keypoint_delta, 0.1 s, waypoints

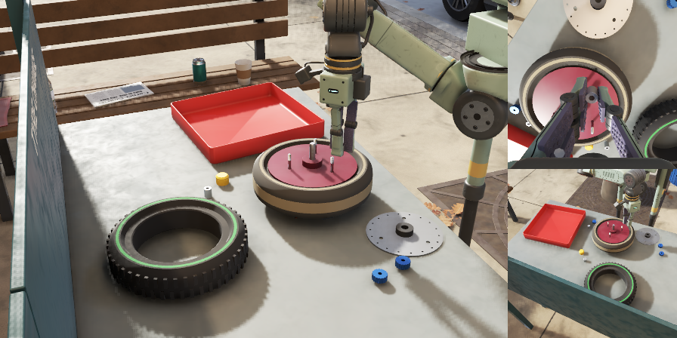R 140 513 990, 0 100 0, -47 0 -88, 13. Camera 1547, -2 49 87, 100 4 0

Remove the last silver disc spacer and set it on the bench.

R516512448492500488507501510
